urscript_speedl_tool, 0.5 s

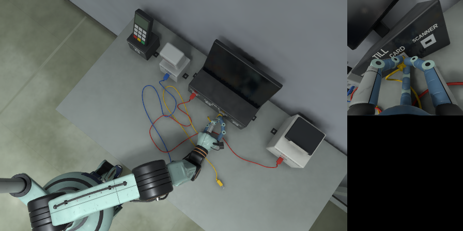R 177 1157 178, 53 16 84, 24 91 -32, 5, tips 0 -14 146, 5 3 143, -9 9 146. Base. Camera 1199, -2 99 17, 100 2 0

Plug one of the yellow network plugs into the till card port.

speedl(in_tool([0.002, 0.000, 0.015, 0.00, 0.00, 0.00]), a=5)
rq_move(255)
set_thumb([0.000, 0.000, 0.000])
set_index([0.000, 0.000, 0.000])
set_middle([0.002, 0.000, -0.002])
set_base([0.000, 0.000, 0.000])
